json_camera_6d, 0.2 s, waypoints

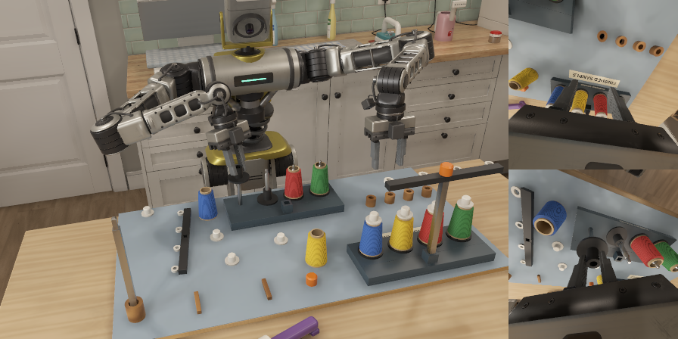R -44 -2 1251, 24 93 29, 73 -37 57, 22. L 336 -18 1167, 7 91 41, 97 -15 17, 56. Base. Camera 1652, -4 -87 -50
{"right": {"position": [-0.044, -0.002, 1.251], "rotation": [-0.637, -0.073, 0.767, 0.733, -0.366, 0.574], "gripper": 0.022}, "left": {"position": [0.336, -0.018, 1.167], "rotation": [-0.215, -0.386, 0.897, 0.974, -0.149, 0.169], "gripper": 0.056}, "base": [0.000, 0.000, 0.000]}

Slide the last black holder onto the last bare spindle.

{"right": {"position": [-0.043, 0.026, 1.266], "rotation": [-0.637, -0.073, 0.767, 0.733, -0.366, 0.574], "gripper": 0.014}, "left": {"position": [0.336, -0.019, 1.167], "rotation": [-0.215, -0.386, 0.897, 0.974, -0.149, 0.169], "gripper": 0.056}, "base": [0.000, 0.000, 0.000]}
